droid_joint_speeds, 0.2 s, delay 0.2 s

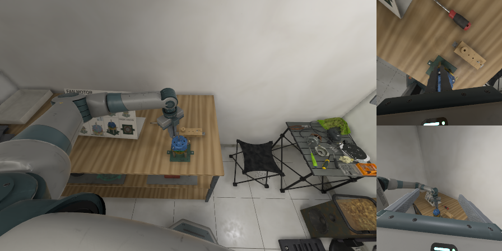R joints 21 39 36 125 -60 88 -4, 442 -312 1435, 35 93 -7, 89 -36 -27, 128. L joints 62 43 -81 104 68 -85 -60, 559 235 981, -1 1 -100, 86 -51 -1, 8. Torso joints 923. Base. Head 16 51. Camera 129 20 1643, 61 18 -77, 28 -96 0

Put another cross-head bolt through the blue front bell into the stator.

[0.00, 0.00, 0.00, 0.00, 0.00, 0.00, 0.00, 0.00, -0.02, -0.02, -0.01, -0.03, -0.02, 0.02, 0.00, 1.00, 0.000, 0.000, 0.000, 0.00, 0.00, 0.00]
